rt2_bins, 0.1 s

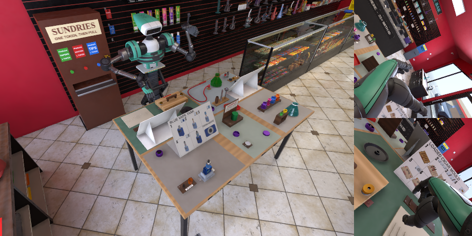R 437 -280 138, 26 -5 -97, 94 23 24, 40, tips 15 9 124, 15 84 126, 6 43 74, -10 41 66, -22 39 59. L 448 179 688, 56 -82 14, -83 -53 18, 96, tips 15 12 123, 21 -106 124, 4 -106 125, -13 -107 122, -28 -104 102. Base. Camera 1751 -943 1136, -62 45 -65, 60 80 -2

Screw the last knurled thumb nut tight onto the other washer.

0 128 123 131 128 124 129 149 128 128 128 128 128 128 128 128 128 128 128 128 128 128 128 128 128 128 128 128 128 0 128 128 128 128 128 128 128 128 128 128 128 128 128 128 128 128 128 128
